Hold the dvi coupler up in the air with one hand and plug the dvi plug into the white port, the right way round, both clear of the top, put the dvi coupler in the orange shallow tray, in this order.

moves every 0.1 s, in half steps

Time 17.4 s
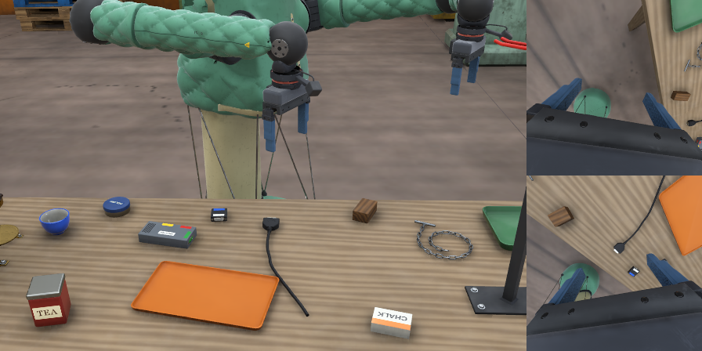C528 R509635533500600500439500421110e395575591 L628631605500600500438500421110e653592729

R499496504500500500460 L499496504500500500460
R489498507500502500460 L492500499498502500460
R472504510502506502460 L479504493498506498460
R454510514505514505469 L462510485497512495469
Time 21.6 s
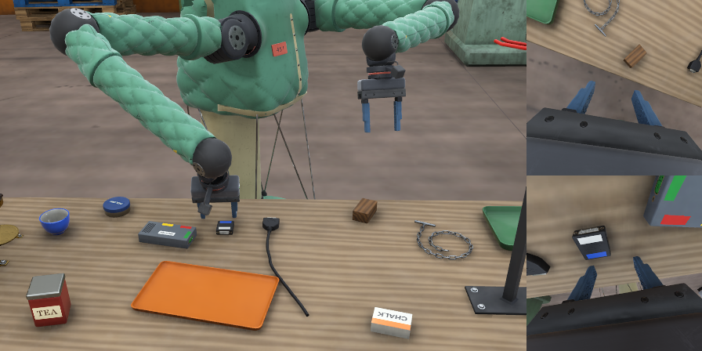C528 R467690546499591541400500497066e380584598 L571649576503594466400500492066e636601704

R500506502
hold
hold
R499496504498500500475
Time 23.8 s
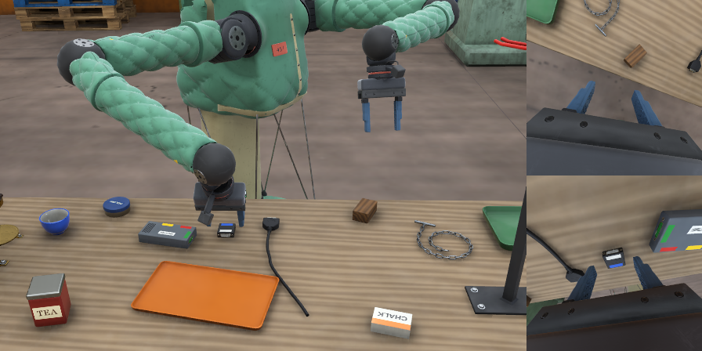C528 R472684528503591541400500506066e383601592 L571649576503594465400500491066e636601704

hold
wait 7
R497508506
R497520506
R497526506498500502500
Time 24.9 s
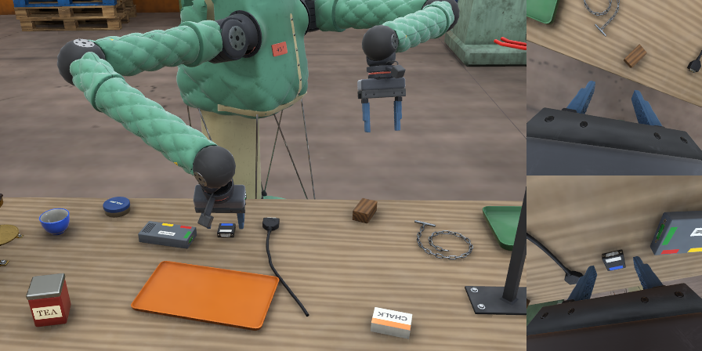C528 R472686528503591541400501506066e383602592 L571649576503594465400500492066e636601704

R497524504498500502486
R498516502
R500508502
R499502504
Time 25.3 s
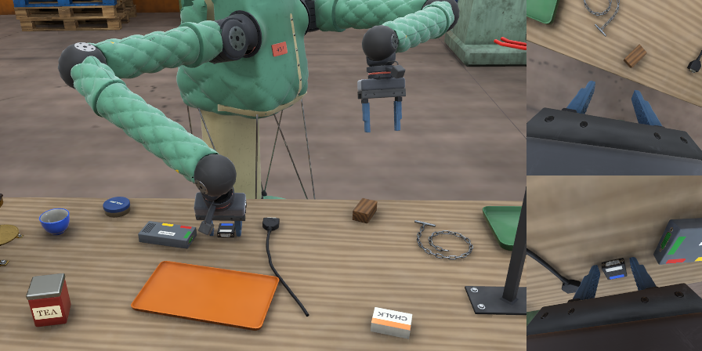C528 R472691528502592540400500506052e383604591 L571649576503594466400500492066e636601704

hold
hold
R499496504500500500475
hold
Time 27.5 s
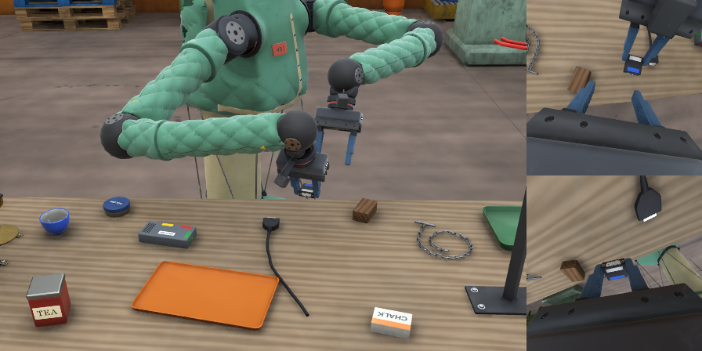C528 R523673544514591538407499536039e405647581 L537662558481586452407500536066e621617689

R548496517498506498500 L480518485496508501500
R533496513 L487512490
R519496509 L492506497e482512487
R509496507e523518495 L496504499e485508492
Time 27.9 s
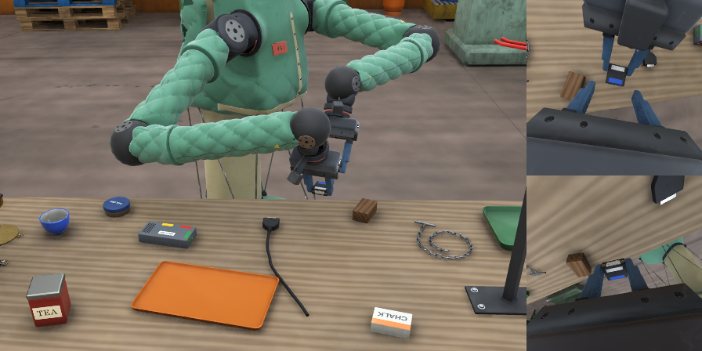C528 R530673545516591538407500538039e411651580 L534665556480585451407500538066e618620687

R503496505
hold
hold
hold
hold
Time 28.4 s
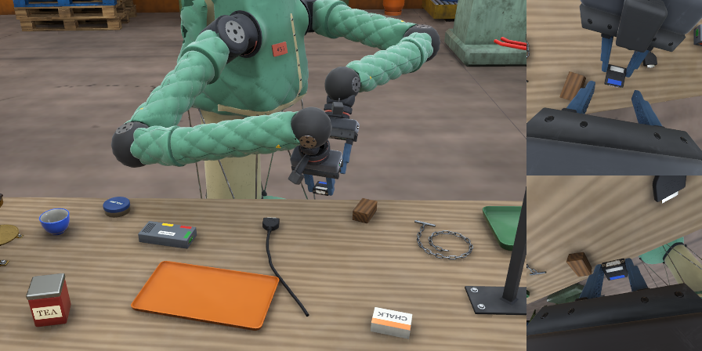C528 R530673546516591537407501538039e411652580 L534666556480585451407500538066e618620687

hold
hold
L498504500
L495514493
L494524487
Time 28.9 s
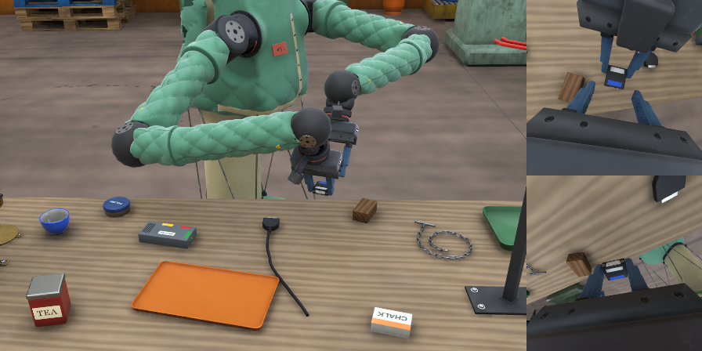C528 R530673546516591537407501538039e411652580 L534668554480585451407500538066e617621686

L492530485500500498500
L492526487
L495516491498500500486
L499508496
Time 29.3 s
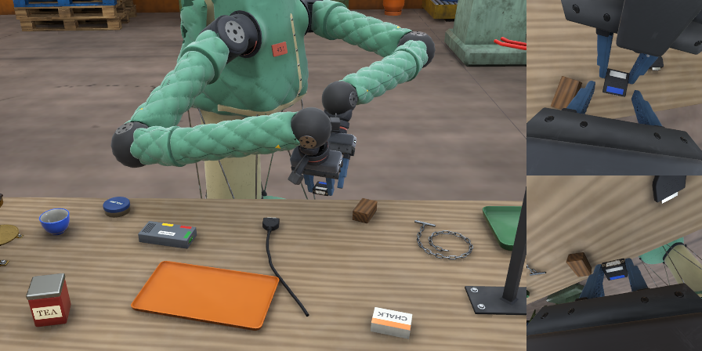C528 R530673546516591537407501538039e411652580 L532674551480585451407501538066e614624684

L498504500500500500500
hold
L498498502
L500496502500500500475
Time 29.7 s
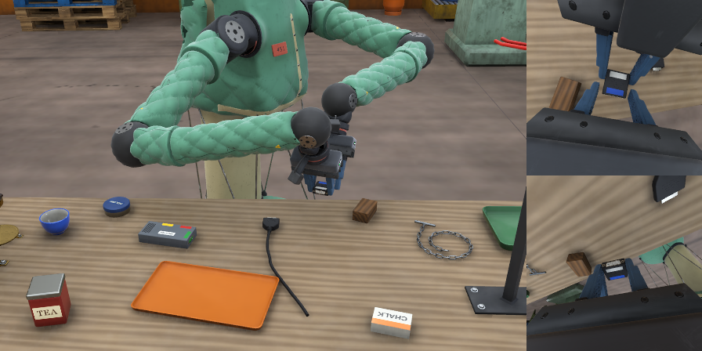C528 R530673546516591537407501538039e411652580 L532674551480585451408501538042e613625684

L500496502
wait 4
R498496502500500500527
hold
hold
R499496504
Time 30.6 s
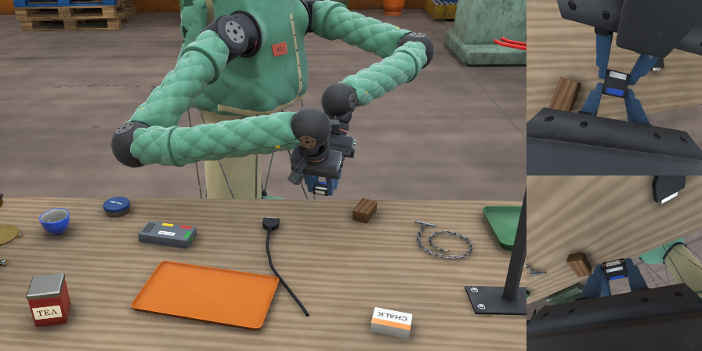C528 R530673545516591538407500538039e411652580 L532674551480585452408500538039e613625683

hold
hold
hold
hold
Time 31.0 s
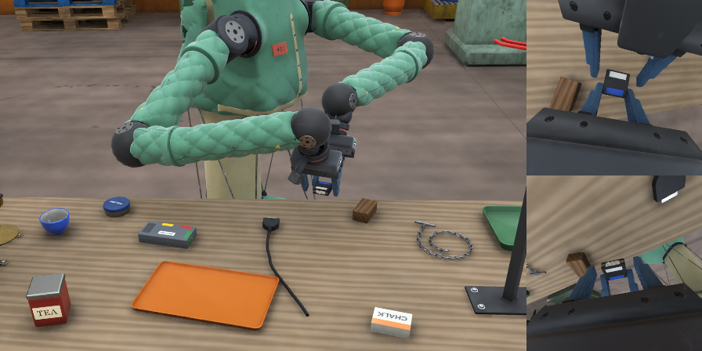C528 R530673546516591538407500538066e411652580 L532674551480585451408500538039e613625683

R493496495
R484498486
R465500479500496500500
R443504476500488502500
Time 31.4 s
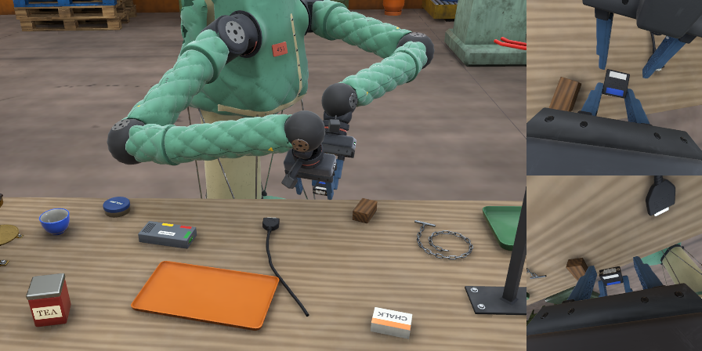C528 R525674542515591538406500535066e409650580 L532674551480585452408500538039e613625683

R424508479500480502500
R411514488500474500500
R410514494500474500500
R424512498500478500500
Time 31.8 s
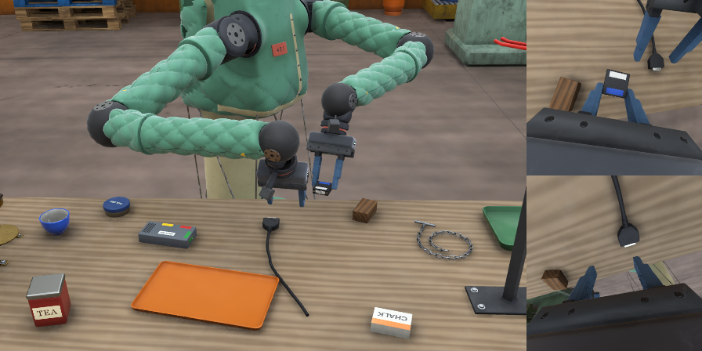C528 R507677539507591540402500518066e397639584 L532674551480585451408500538039e613625684

R445512501500484500500
R460512500500490502500
R475508503500494502500 L500498502
R488506502
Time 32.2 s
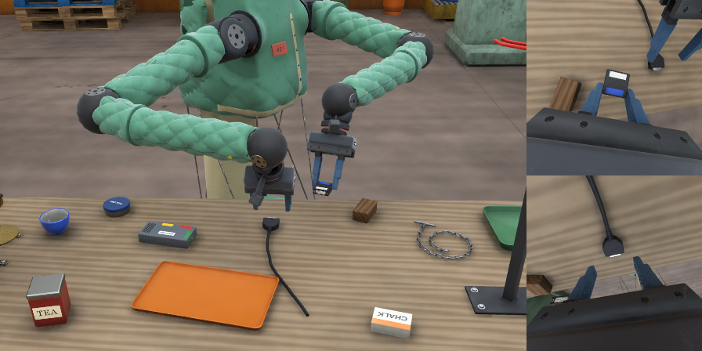C528 R500681539504591541401499511066e391631586 L532675551480585452408500538039e613625684

R494502503
hold
hold
hold
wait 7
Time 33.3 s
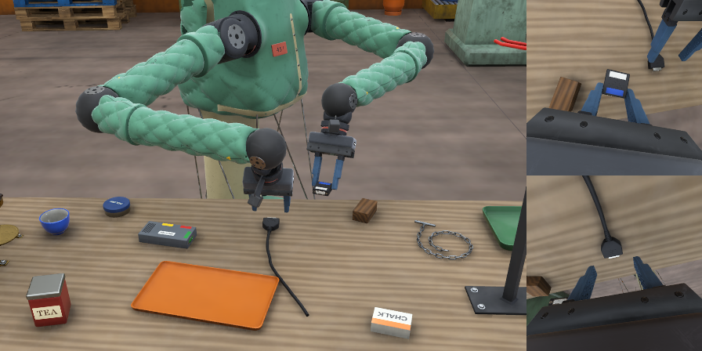C528 R499681539504591541401499511066e391630586 L532675551480585452408500538039e613625684

R500506502
R500516502498502498500
R500528502
R498534502
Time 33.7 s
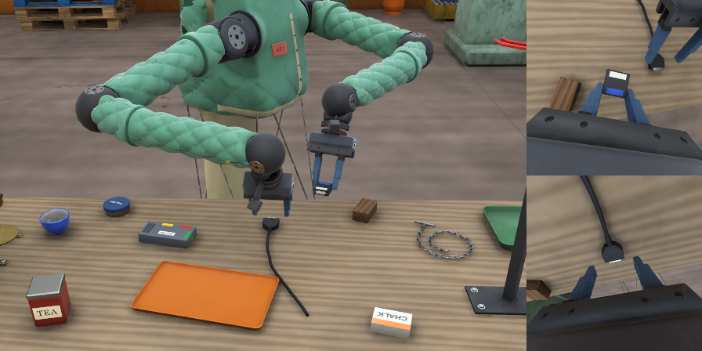C528 R499685539505591540401500512066e391630586 L532675551480585451408500538039e613625684

R500530502
R500520502500500500486
R499512504
R497504504
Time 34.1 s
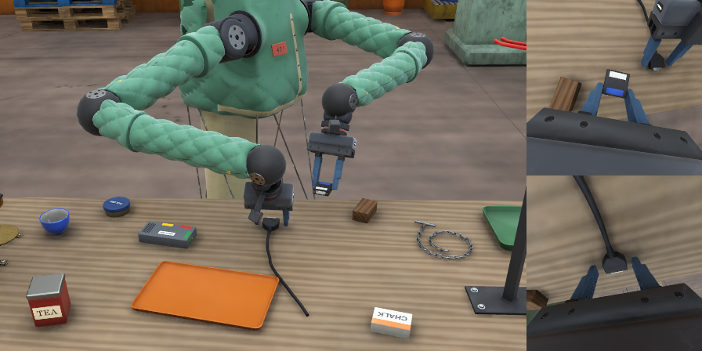C528 R500691538505591541401500512052e391632586 L532675551480585452408500538039e613625684

R497500504
hold
hold
R500496502498500500475
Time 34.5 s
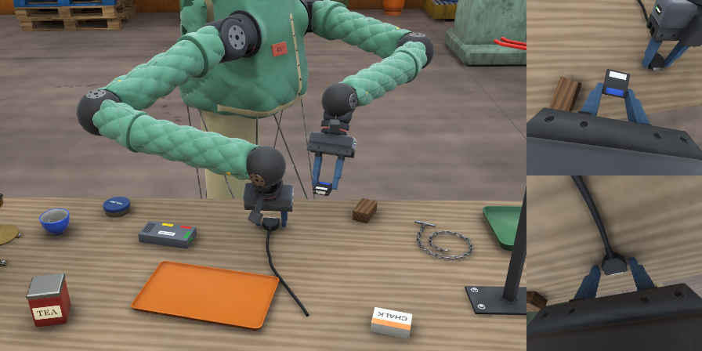C528 R499691539505591540401500512052e391632586 L532674551480585451408500538039e613625684

hold
hold
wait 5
R496496501
hold
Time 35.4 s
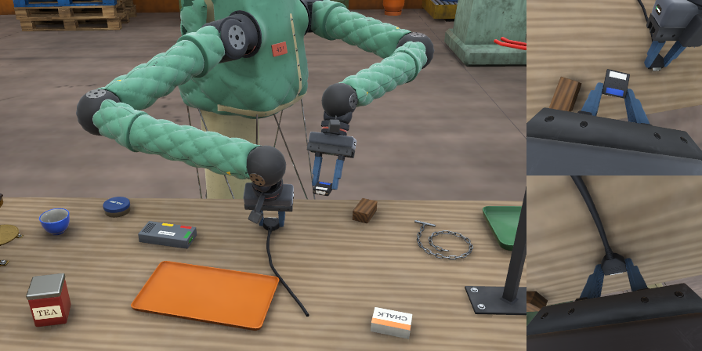C528 R499691539505592540401500512039e391632586 L532675551480585451408500538039e613625684

hold
hold
R500482502 L499492504
R500468502500502498500 L499484504
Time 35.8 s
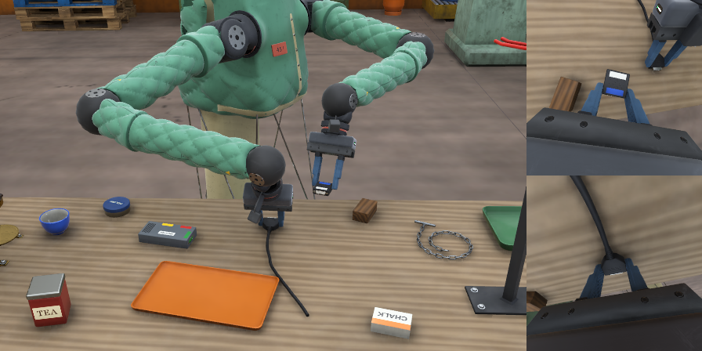C528 R499691538505592540401500512039e391631586 L532674551480585452408500538039e614625684

R502448502500504500500 L499472504e489492492
R506430501500508500500 L499460504498502500500e491484493
R514414498500514500500 L501446504498504500500e491484493
R523406493500520500500 L502434502500506502500e491480493
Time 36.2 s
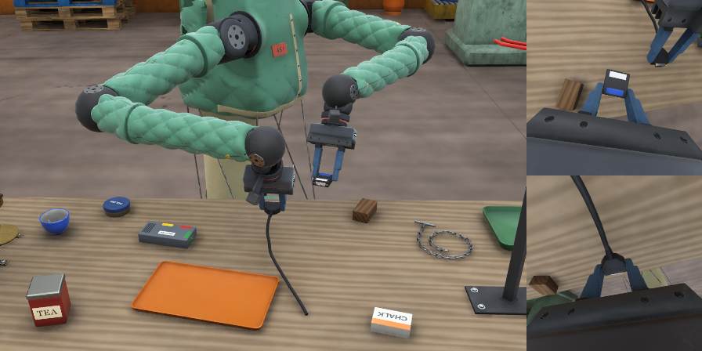C528 R501677538507591540402500518039e391629586 L532667551480585451408501539039e614621684

R538404491500522500500e543552482 L501430504500506502500e489480492
R548414490500522500500e560562476 L501436504500506500500e489484492
R562418490500522500500 L500440502
R570432493500522500500 L499454504500504500500
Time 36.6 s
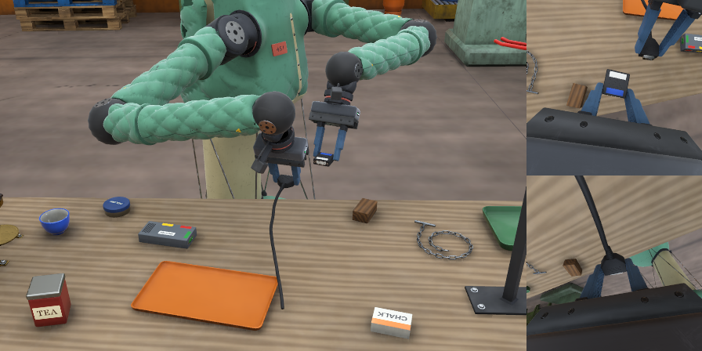C528 R511659535514591538406500534039e401639582 L533654551478585452410500543039e614614684

R569446499500518500500e573532472 L500470502
R559460508500514500500e552498477 L501486504
R542472514e532490484
R526486518498504498500e521500491 L499494504
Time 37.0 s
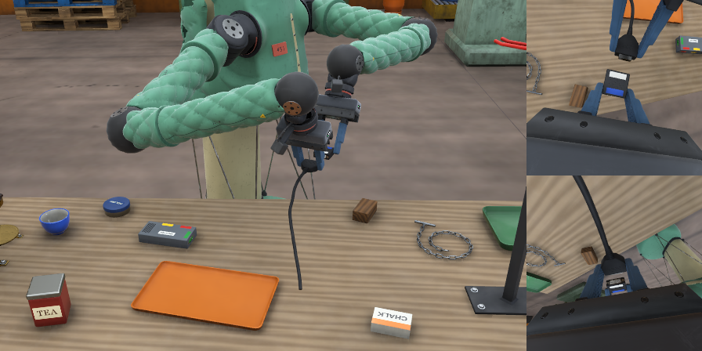C528 R524650536517591537410500544039e411640577 L533650551477585452410500544039e614613684

R514494516e517508494 L498496502
R507496511e515510496
Re513506496
R499496504
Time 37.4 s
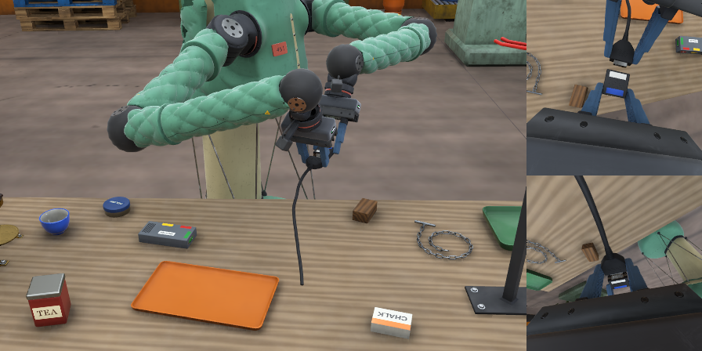C528 R526650537518591536410500545039e411639577 L533650551477585452410500544039e614613684

R499496504
hold
hold
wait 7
R503494508502498500500
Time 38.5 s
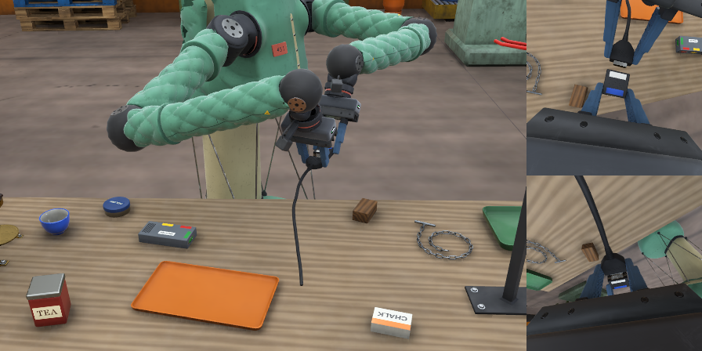C528 R526650538519591536411501545039e411639577 L532650551477585452410500544039e614613684

R506492513
R506492513502500500500
R504494513
R504496513 L499496504
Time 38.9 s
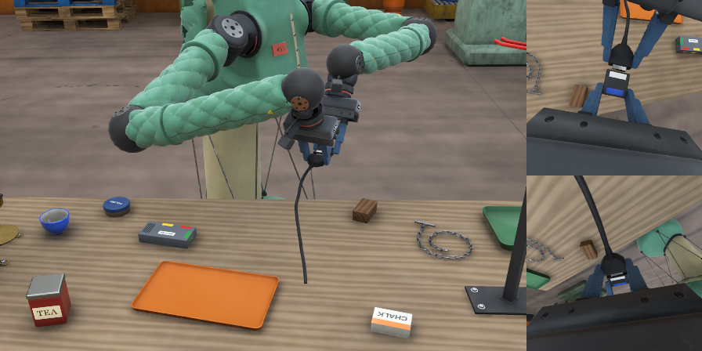C528 R527649540518591538410500544039e412640576 L533650551477585452410500544039e614613684

R505496511
R505496511
R504496513
hold
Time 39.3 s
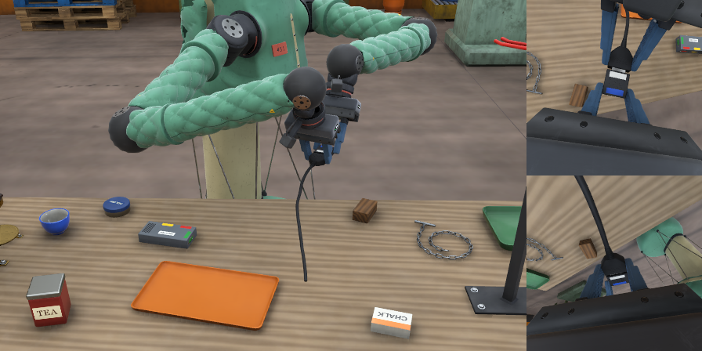C528 R528649541518591537410500544039e412640576 L533650552477585453410500544039e614613684

hold
hold
R504496513
R507496519
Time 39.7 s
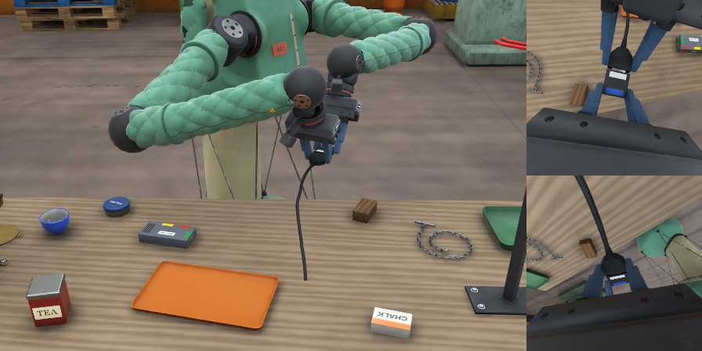C528 R528649542518591537410500545039e412640576 L533650552477585453410500544039e615613684

R509496523
R511496526
R509496523
R509496521
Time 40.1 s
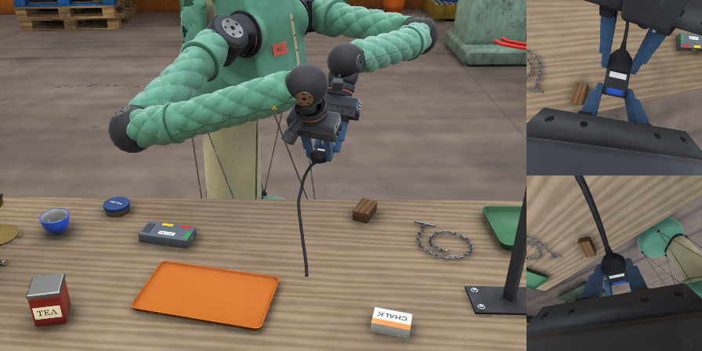C528 R529649543518592536411500545039e412640576 L533650553477586454410500545039e615613685

hold
R507498519 L493500491496498501500
hold
hold
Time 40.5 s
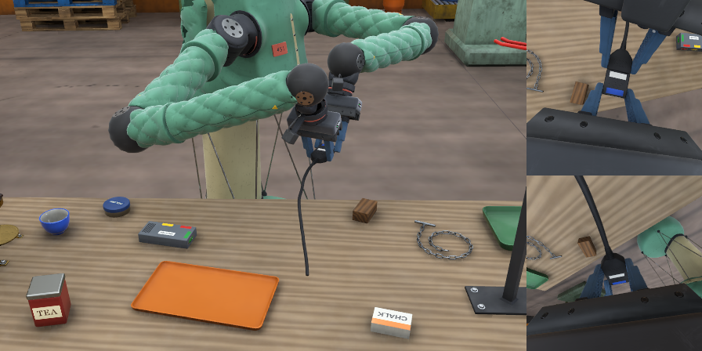C528 R529649544518592536410500545039e412640576 L533650553477586454410500544039e615613685

R503498510
R500498502
R497498495
R495498493
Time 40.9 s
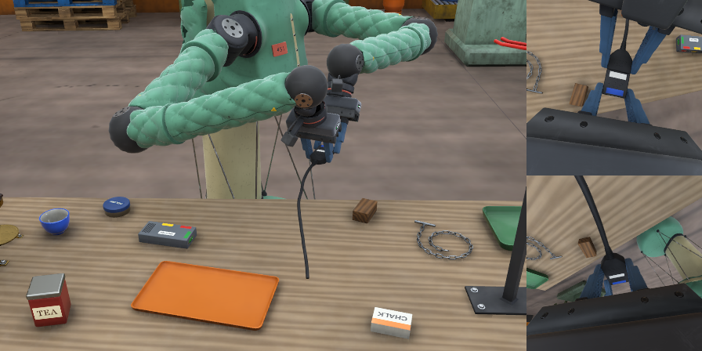C528 R528649542518591537410500544039e412640576 L533650552477585453410500544039e615613684

R495496493
R495496495
hold
R496494497
hold
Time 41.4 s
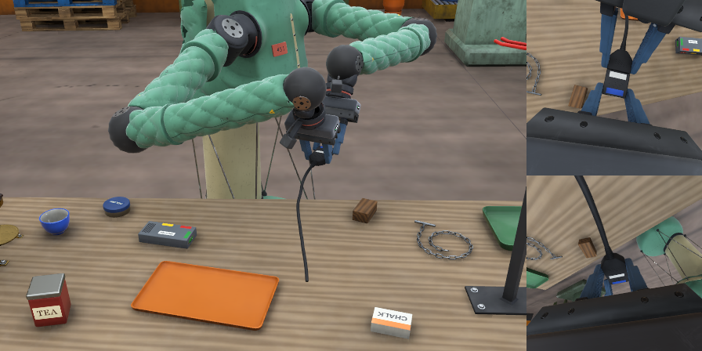C528 R528650541518591538410500544039e412640577 L532650551477584452410500544039e614613684

hold
L500496502500500500523
L498496500
hold
hold
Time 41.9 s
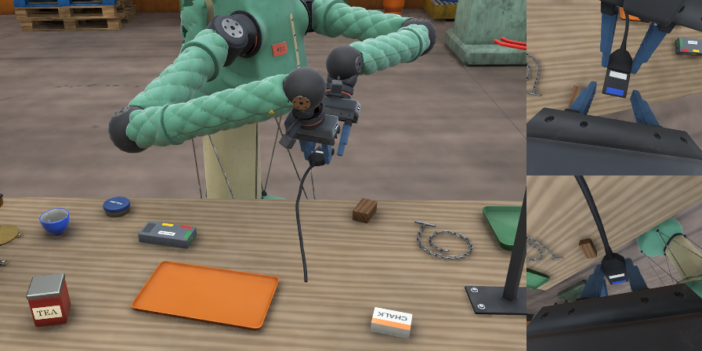C528 R528649541518591538410500544039e412640576 L532650551476584452410500544062e614614684

hold
hold
L500496502
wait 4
R493496491 L501490506
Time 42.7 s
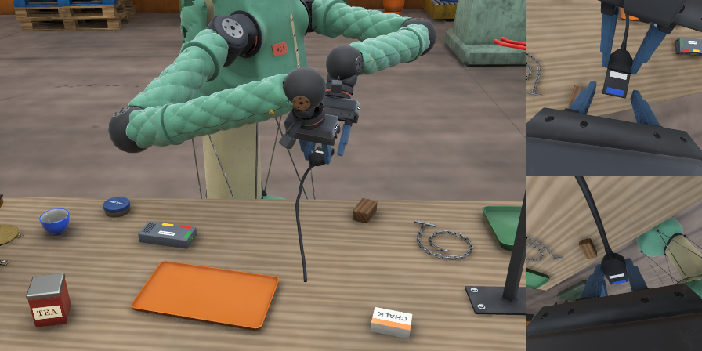C528 R527649541518591538410500544039e412640576 L532650550477585452410500544062e614614684

R485496476 L503484510
R472496458e500488498 L506476515
R461496446e496478497 L509470521
R447492432 L512460528
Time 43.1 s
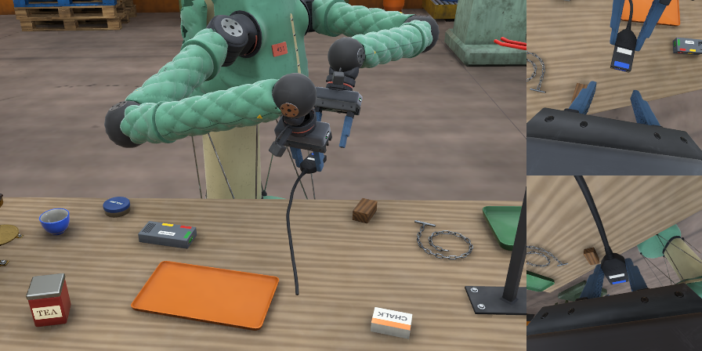C528 R521650530518591538410500544039e410636577 L534645554477585452410500544062e616611685

R434494420 L513458534e513482510
R430498420 L515460536e514480512
R428498421 L517462539e518490515
R426498421 L517468537
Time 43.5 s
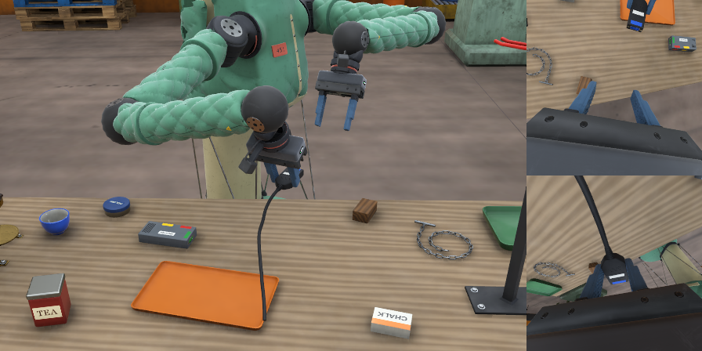C528 R506649512519591538410500544039e409635577 L537638561477584452410500544062e622607690

R424496421 L516472532
R422502423496500501500e515490492 L507484523
R422502425e517488492
R420502424e528490486 L499496504
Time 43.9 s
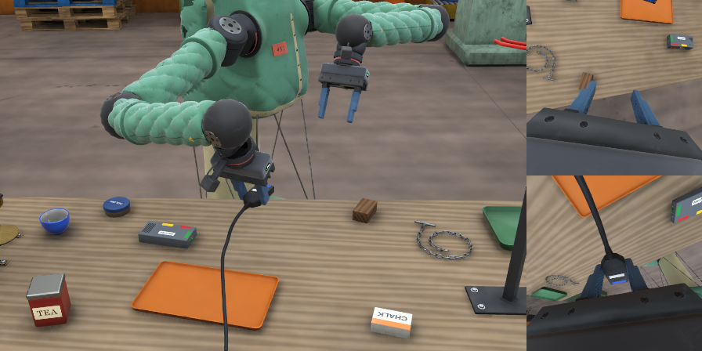C528 R489650495519591537410500544039e409631577 L539635564477584452410500544062e625605693

R424510425e534490487 L499496504
R423516427e541486481
R425524431e545490482
R432546440e547500482
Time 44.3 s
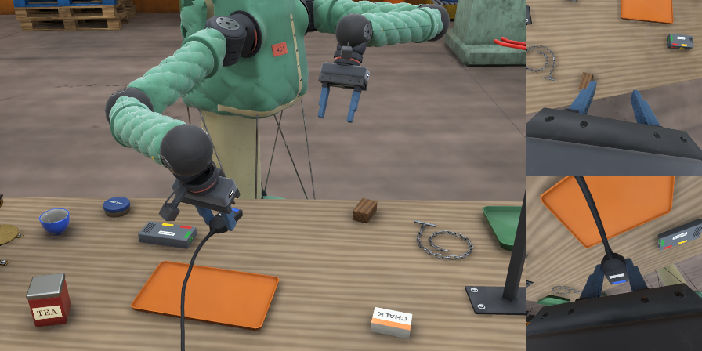C528 R473656479519591537410500544039e413627575 L539635564477585452410500544062e625605693

R444566452
R462584467
R478598483
R489588494
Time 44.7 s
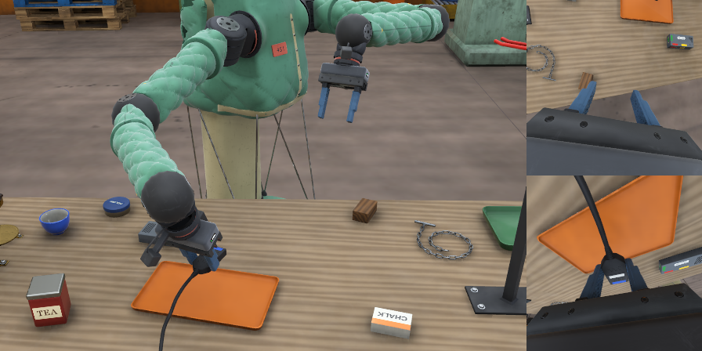C528 R466675472518591537410500544039e417630573 L539635564477585452410500544062e625605693

R494568501
R499544504
R501530504
R501514504
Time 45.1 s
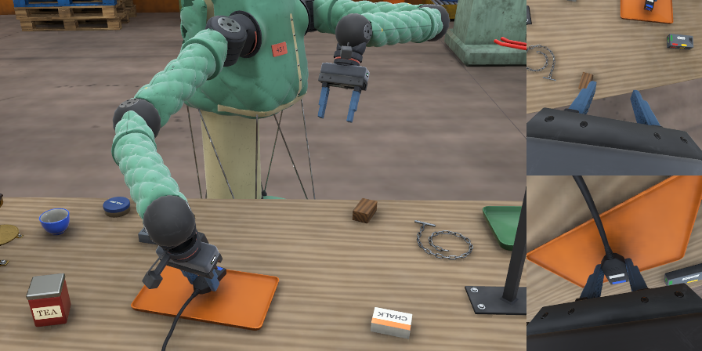C528 R466685472518591537410500544039e417634574 L539635564477585452410500544062e626605693

R499506504
hold
hold
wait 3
R501494506
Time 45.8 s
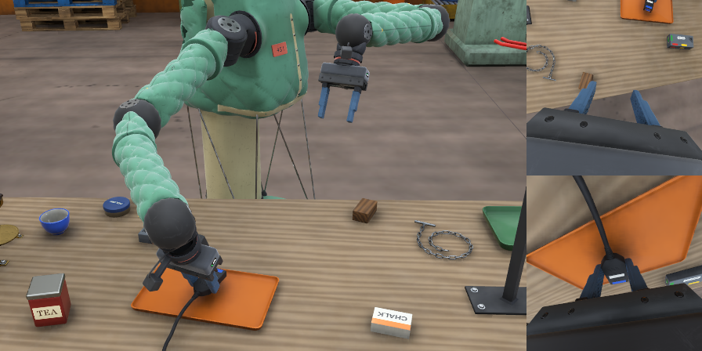C528 R466686472518591537410500544039e417634574 L539635564477585452410500544062e626605693

hold
hold
hold
R497504504
R497512504
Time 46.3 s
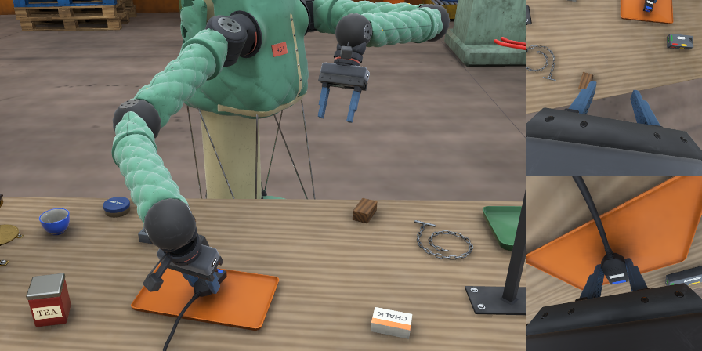C528 R466687472518591537410500544039e416634574 L539635564477585452410500544062e625605693

R497516504
R497514504498500500500
R499508506
R499504506
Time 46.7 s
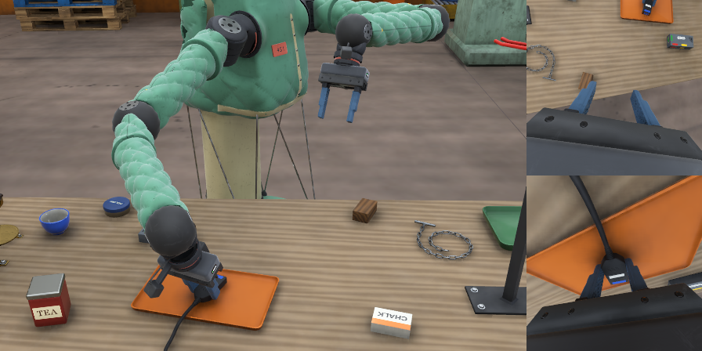C528 R465690472518592536410500544039e416636574 L539635564477585452410500544062e625605693

hold
hold
R499498504
hold
